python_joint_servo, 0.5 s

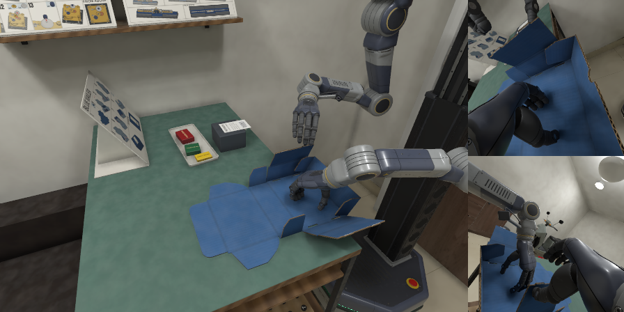R joints 6 -9 4 113 66 -70 -68, 408 -69 961, 34 47 -81, 47 66 58, 60, tips 15 10 125, 21 84 125, 4 84 125, -12 85 122, -28 87 109. L joints -2 14 -12 83 34 -76 -58, 444 28 817, 1 1 -100, -34 94 0, 54, tips 15 -12 125, 21 -82 125, 4 -81 125, -12 -82 122, -27 -84 109. Torso joints 644. Base. Camera 859 483 1387, -29 -77 -57, -93 37 -2
right.servo_j([0.103, -0.154, 0.067, 1.970, 1.150, -1.229, -1.183])
right.gripper.move(0.060)
right.move_thumb(0.015, 0.010, 0.125)
right.move_index(0.021, 0.084, 0.125)
right.move_middle(0.004, 0.084, 0.125)
right.move_ring(-0.012, 0.085, 0.122)
right.move_little(-0.028, 0.087, 0.109)
left.servo_j([-0.037, 0.243, -0.208, 1.452, 0.586, -1.330, -1.018])
left.gripper.move(0.054)
left.move_thumb(0.015, -0.012, 0.125)
left.move_index(0.021, -0.082, 0.125)
left.move_middle(0.004, -0.081, 0.125)
left.move_ring(-0.012, -0.082, 0.122)
left.move_little(-0.027, -0.084, 0.109)
torso.move(0.644)
base.move(0.000, 0.000, 0.000)

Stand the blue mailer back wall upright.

right.servo_j([0.101, -0.110, 0.070, 2.048, 1.114, -1.282, -1.069])
right.gripper.move(0.059)
right.move_thumb(0.015, 0.010, 0.124)
right.move_index(0.021, 0.085, 0.125)
right.move_middle(0.004, 0.085, 0.125)
left.servo_j([-0.036, 0.235, -0.208, 1.418, 0.587, -1.309, -1.039])
left.gripper.move(0.039)
left.move_thumb(0.016, -0.024, 0.124)
left.move_index(0.021, -0.075, 0.125)
left.move_middle(0.004, -0.078, 0.125)
torso.move(0.643)
